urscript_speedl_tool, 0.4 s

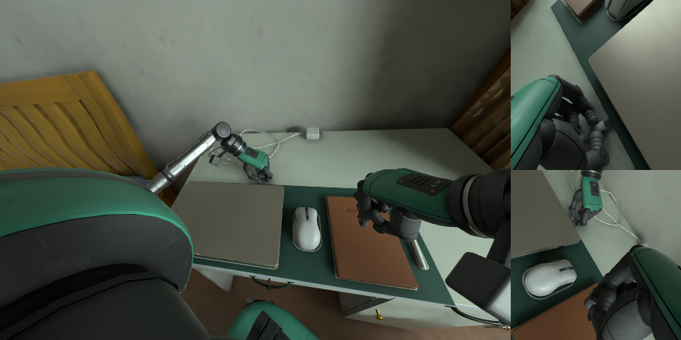R 150 295 144, -4 100 7, -42 -8 91, 0, tips 21 44 81, 18 46 124, 6 44 74, -10 41 67, -22 39 60. L -49 467 408, 1 100 -1, -96 2 26, 0, tips 18 -36 106, 19 -57 108, 7 -44 66, -10 -41 59, -21 -40 53. Base. Head 39 35. Camera 1213, -10 71 70, 99 14 0

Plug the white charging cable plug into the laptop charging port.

speedl(in_tool([0.000, 0.000, 0.000, 0.00, 0.00, 0.00]), a=5) # right
rq_move(255) # right
set_thumb([0.000, 0.000, 0.000]) # right
set_index([0.000, 0.000, 0.000]) # right
set_middle([0.000, 0.000, 0.000]) # right
set_ring([0.000, 0.000, 0.000]) # right
set_little([0.000, 0.000, 0.000]) # right
speedl(in_tool([0.010, 0.002, -0.019, 0.00, 0.29, -0.01]), a=5) # left
rq_move(255) # left
set_thumb([0.000, 0.000, 0.000]) # left
set_index([0.000, 0.000, 0.000]) # left
set_middle([0.000, -0.003, -0.004]) # left
set_ring([0.000, 0.000, 0.000]) # left
set_little([0.000, 0.000, 0.000]) # left
set_base([0.000, 0.000, 0.000])
set_head([0.00, 0.00])
